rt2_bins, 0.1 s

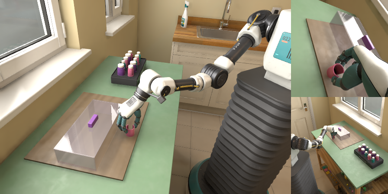R 689 -184 45, 0 0 -100, 100 5 0, 32, tips 15 21 124, 24 68 126, 6 68 125, -10 40 65, -21 40 59. Base. Camera 962 380 616, -43 -71 -55, -87 49 5

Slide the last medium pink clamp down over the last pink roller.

0 128 128 131 128 128 128 209 128 128 128 128 128 128 128 128 128 128 128 127 128 128 128 128 128 128
